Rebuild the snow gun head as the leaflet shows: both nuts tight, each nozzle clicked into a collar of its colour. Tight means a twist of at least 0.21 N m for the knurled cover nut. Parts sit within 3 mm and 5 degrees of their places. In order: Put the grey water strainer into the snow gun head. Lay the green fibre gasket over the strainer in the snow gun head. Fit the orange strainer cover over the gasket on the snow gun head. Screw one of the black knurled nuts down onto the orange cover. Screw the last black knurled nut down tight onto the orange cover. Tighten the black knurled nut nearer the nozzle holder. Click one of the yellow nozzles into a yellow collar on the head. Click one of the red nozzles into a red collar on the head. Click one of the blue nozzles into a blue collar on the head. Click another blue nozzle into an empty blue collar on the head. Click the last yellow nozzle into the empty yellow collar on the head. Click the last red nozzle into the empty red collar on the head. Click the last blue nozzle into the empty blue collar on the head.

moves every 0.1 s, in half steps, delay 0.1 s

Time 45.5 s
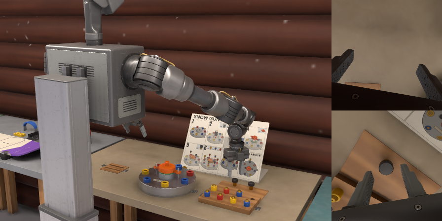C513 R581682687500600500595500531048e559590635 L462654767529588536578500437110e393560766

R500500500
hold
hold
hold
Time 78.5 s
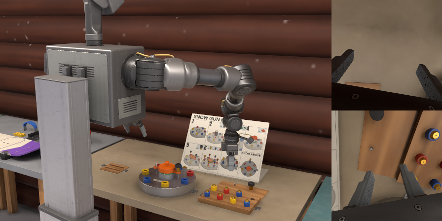C513 R575670678499600500500500400045e572560631 L462654767529588536578500437110e393560766

R591524493501412498500e491534506
R586530492501412498500e485548511
R571534494501422498500e478550521
R543540494500438500500e472552526
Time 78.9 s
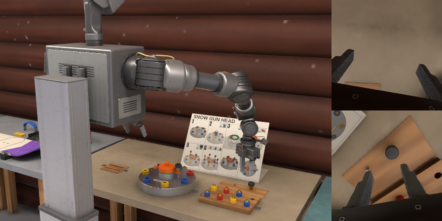C513 R594676676499600500557500418048e570567632 L462654767529588536578500437110e393560766

R518536498500456500500e475540522
R504522501e485522511
Re494506501
R500498500501500498500
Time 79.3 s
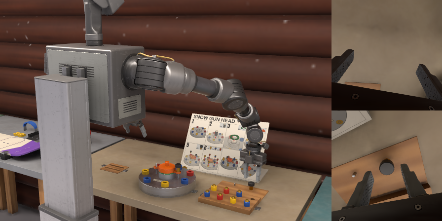C513 R598682676499600500576501436048e565575637 L462654767529588536578500437110e393560766

hold
R500500500
hold
R499512502
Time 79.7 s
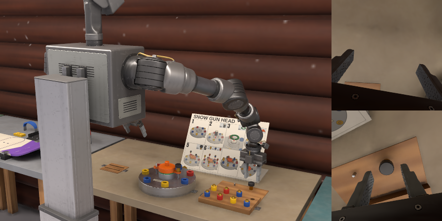C513 R598682676500600500576500436048e565575636 L462654766529588536578500437110e393560766

R498528499
R498536499
R500534497
R500522500
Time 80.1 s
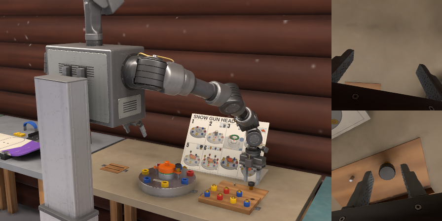C513 R598687676499600500576500436048e562579638 L462654767529588536578500437110e393560766

hold
hold
R498500499500500500472
hold
R501502498
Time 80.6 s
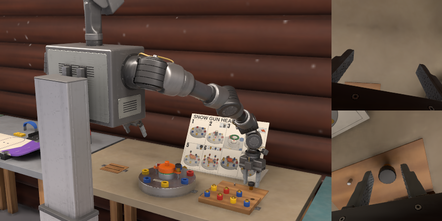C513 R597689676499600500577500436048e560583640 L462654767529588536578500437110e393560766

hold
hold
hold
hold
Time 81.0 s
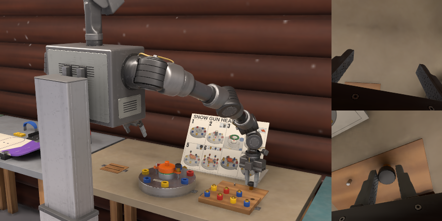C513 R598689675499600500577500436028e560583640 L462654767529588536578500437110e393560766

hold
hold
R500500500500500500491
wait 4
R500478500
R497452500500496500500
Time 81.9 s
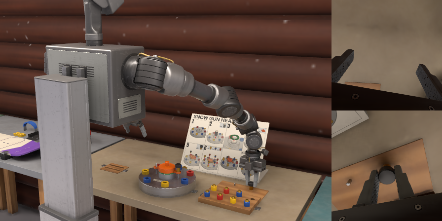C513 R598689676500600500577500436027e559583640 L462654767529588536578500437110e393560766

R492422501501474498500e554426462
R479408502500448500500
R457404509500432500500
R435416513499426502500
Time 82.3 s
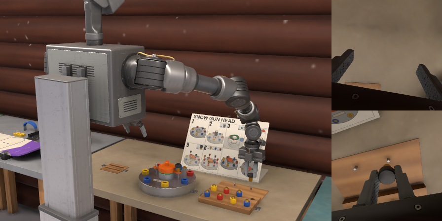C513 R596676676501600500587500450027e569569633 L462654767529588536578500437110e393560766

R416430519499424502500
R405446521499426502500
R396462522499426502500
R392472521499426502500
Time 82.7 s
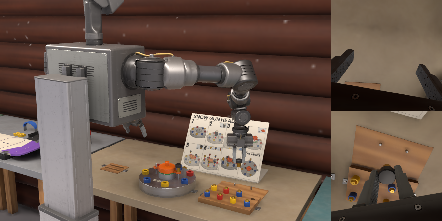C513 R580661679500600500600500500027e572554630 L462654767529588536578500437110e393560766

R391482523500426500500e485486531
R389488525500426500500
R389494525499426502500
R389494525499428502500
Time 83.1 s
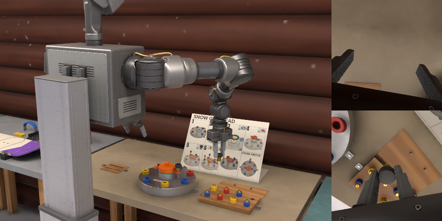C513 R558657684500600500586499551027e570550637 L462654766529588536578500437110e393560766

R388498524500426500500
R388500524500426500500
R388500524500426500500
R388500524500426500500
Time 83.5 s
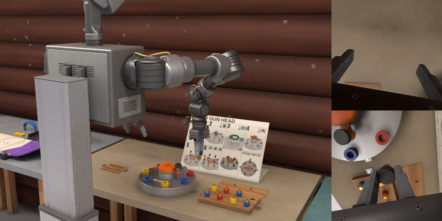C513 R535656689500600500549500587027e561548649 L462654767529588536578500437110e393560766

R391500523500426500500
R389500525499426502500
R389498525499426502500
R392500524500428500500
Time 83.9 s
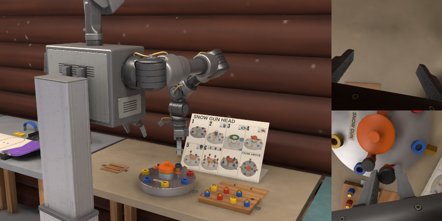C513 R512656694500600500497500600027e548548663 L462654767529588536578500437110e393560766

R399510522502432501500
R411520518502436501500
R440532512500448500500
R474538506500462500500e475540512
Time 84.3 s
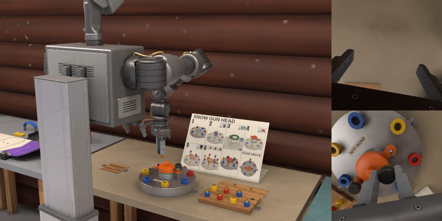C513 R492658699500600500450500587027e532549674 L462654767529588536578500437110e393560766

R494526501
R501512498500494500500
hold
R498500499500500500500
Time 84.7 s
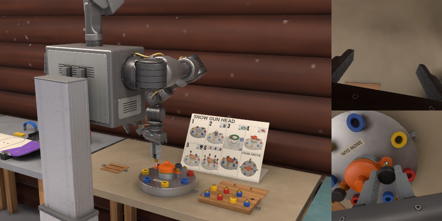C513 R488664700500600500436500577027e528554676 L462654767529588536578500437110e393560766

hold
R500500500
R501504498
R502508497
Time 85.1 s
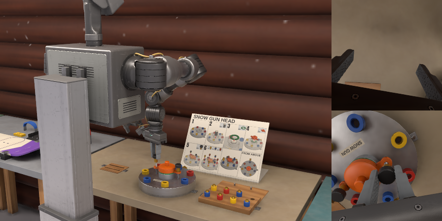C513 R488664699500600500436500577027e528554676 L462654767529588536578500437110e393560766

R501510498
R500510500
R500512500
R500512500
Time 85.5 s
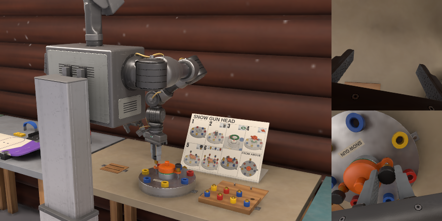C513 R488666699500600500436500577027e528556676 L462654767529588536578500437110e393560766

R500512500
R500510500
R501512498
R498508499
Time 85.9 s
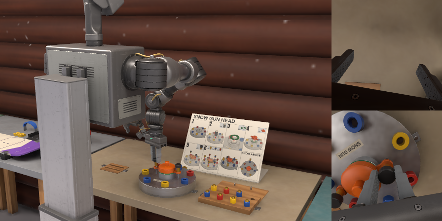C513 R488668699500600500436500577027e528558676 L462654767529588536578500437110e393560766

R500500500
hold
hold
hold
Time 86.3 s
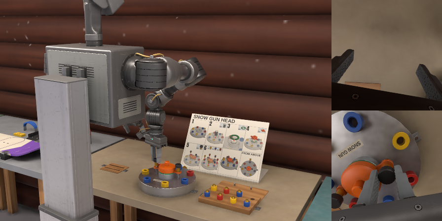C513 R488668699500600500436500577027e528558676 L462654767529588536578500437110e393560766

hold
hold
R498500499500546500500
R498500499500590500500
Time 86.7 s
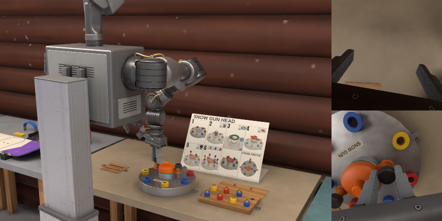C513 R488668699500600500436500577027e528558676 L462654766529588536578500437110e393560766

R498502499500614500500
R498502499500616500500
R498500499500618500500
R500500497500618500500
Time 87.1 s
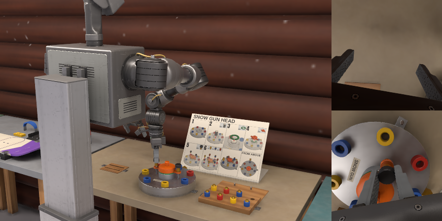C513 R488668699500600500501500600027e531564673 L462654767529588536578500437110e393560766

R500500497500616500500
R500500497500618500500
R500500497500616500500
R498500496500618500500e504524491
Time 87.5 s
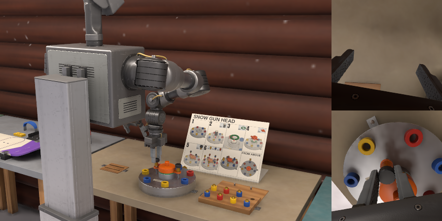C513 R488668700500600500574500567027e533570670 L462654767529588536578500437110e393560766

R498502496500618500500e503508495
R498502496500618500500e501504498
R498502496500616500500e500500500
R498502496500616500500e497504500
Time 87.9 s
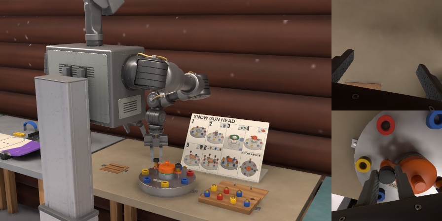C513 R489668700500600500600500490027e534573669 L462654767529588536578500437110e393560766

R496502495500616500500e497502500
R496502495500616500500e498506499
R495502497500614500500e496502502
R495500497499618502500e497506500
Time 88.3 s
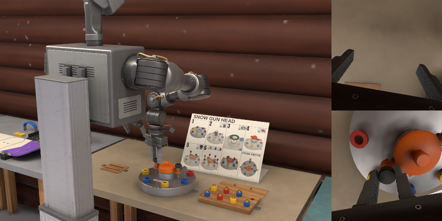C513 R489668700500600500561500421027e534573669 L462654767529588536578500437110e393560766

R495500497499616502500e500502500
R495500497499618502500e501504498
R495500497499616502500e500500500
R496500499499616502500e502504497
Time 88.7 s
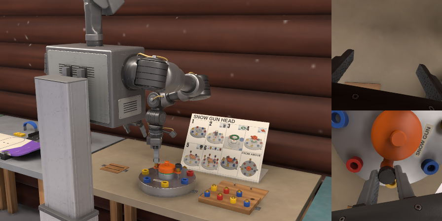C513 R489668699500600500483500402027e534574669 L462654767529588536578500437110e393560766

R496502499500616500500e501500498
R496502499500618500500e502504497
R496502499502618501500e500500500
R496502499502616501500
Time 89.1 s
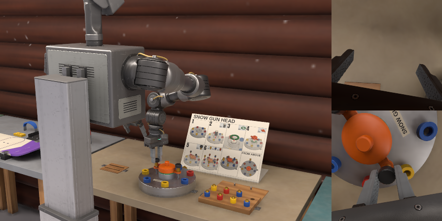C513 R489668699500600500416500446027e534574669 L462654766529588536578500437110e393560766

R496502499500616500500
R497502500500608500510e500518493
R497502500500570500500
R497502500500518500500
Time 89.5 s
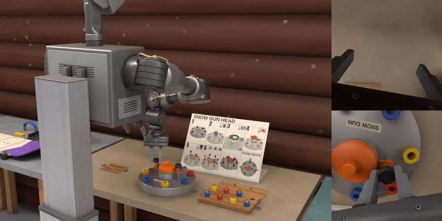C513 R488668699500600500403500523027e534577667 L462654767529588536578500437110e393560766

R497500500500454500500e501486506
R500500500502410501500
R501498498500388500500e498466513
R501500498500382500500
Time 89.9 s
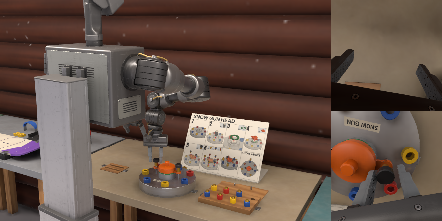C513 R488669699500600500400500503037e534575668 L462654767529588536578500437110e393560766

R500498500500380500500
R500500500500382500500e490466515
R500500500500384500500
R500498500500382500500
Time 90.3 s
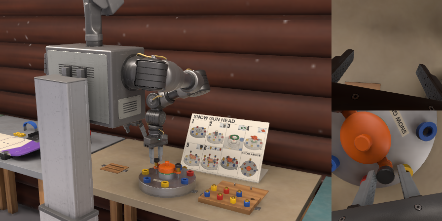C513 R488669699500600500430500429037e532568671 L462654767529588536578500437110e393560766

R500498500500384500500
R501500498500384500500e493486507
R500500500500382500500e495496504
R498500499500384500500e496502502
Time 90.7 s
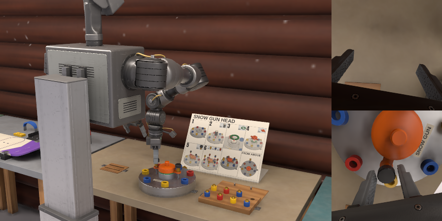C513 R488668699500600500506500400037e530563673 L462654767529588536578500437110e393560766

R500500500500384500500e501506498
R500500500500384500500
R501500498500382500500e500500500
R500498500500382500500
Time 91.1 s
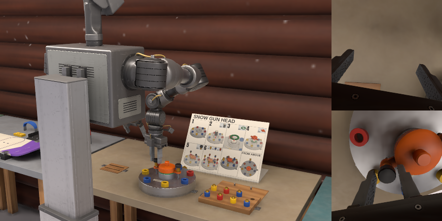C513 R488669699500600500577500436037e530563674 L462654767529588536578500437110e393560766

R500500500500384500500e500500500
R500500500500384500500e501506498
R501500498500382500500e500502500
R500500500500382500500e500500500
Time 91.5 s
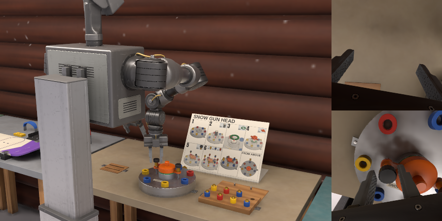C513 R488669699500600500599500514037e530563674 L462654767529588536578500437110e393560766

R500500500500382500500e500500500
R500500500500384500500e505504496
R500498500500384500500e505504496
R498500499500382500500
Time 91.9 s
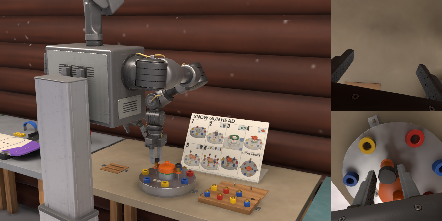C513 R488669699501600500556500583037e530563674 L462654767529588536578500437110e393560766

R501500498500382500500e500500500
R500500500500382500500
R500500500500382500500
R500500500500390500483
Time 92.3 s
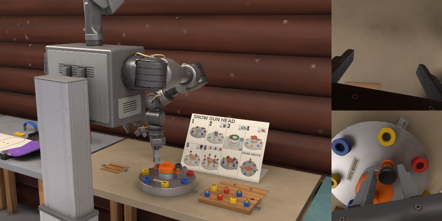C513 R488669699500600500477500597037e530562674 L462654767529588536578500437110e393560766

R500498500500426500500
R500498500500466500500
R500500500500492500500
hold
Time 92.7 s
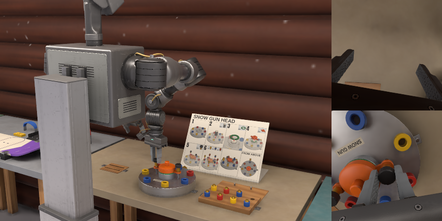C513 R488668699500600501430500571028e528558676 L462654767529588536578500437110e393560766

hold
R500500500500500500491
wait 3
R500500500500544500500
R500500500500588500500
